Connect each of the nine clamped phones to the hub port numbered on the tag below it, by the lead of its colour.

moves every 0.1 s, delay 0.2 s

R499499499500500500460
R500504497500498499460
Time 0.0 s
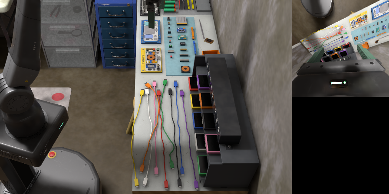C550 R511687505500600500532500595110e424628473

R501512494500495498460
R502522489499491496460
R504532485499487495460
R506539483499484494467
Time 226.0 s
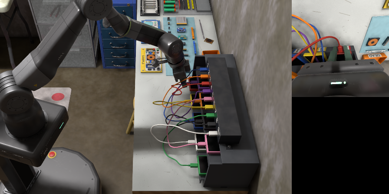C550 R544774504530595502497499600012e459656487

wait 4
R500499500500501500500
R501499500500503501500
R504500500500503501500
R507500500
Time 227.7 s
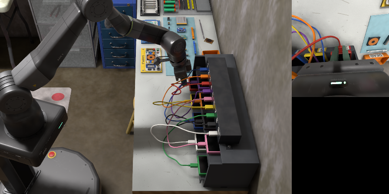C550 R544774505527596500500500600012e460658488

R498500499
hold
hold
R498500499500500501510
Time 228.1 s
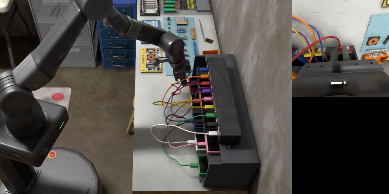C550 R544774504530595500500500600012e459657487

hold
hold
hold
hold
hold
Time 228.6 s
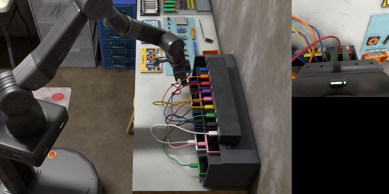C550 R544774504529596501500500600012e459657487

hold
hold
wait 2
R496489500
R490478500500500499500
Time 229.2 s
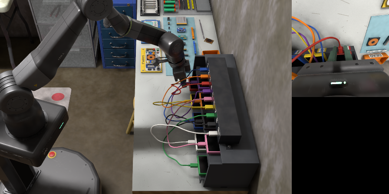C550 R544774505529596500500500600022e459657488

R479468501
R468464503500500499528
R459464504500500498500
R453468504500500498500
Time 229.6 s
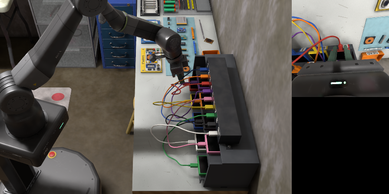C550 R538764505530595500500500600022e450647485

R450473504
R450477503500500499500
R453481502500500498500
R458484501
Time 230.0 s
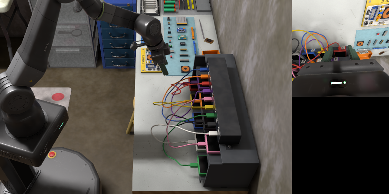C550 R517751507532595500500500600050e431633482

R470489500
R481493499500500500500
R491497499
hold
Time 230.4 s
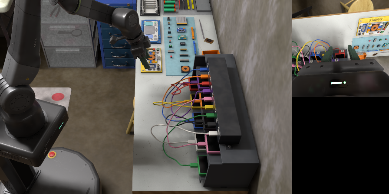C550 R502745508534594500500500600050e420627478

hold
hold
hold
hold
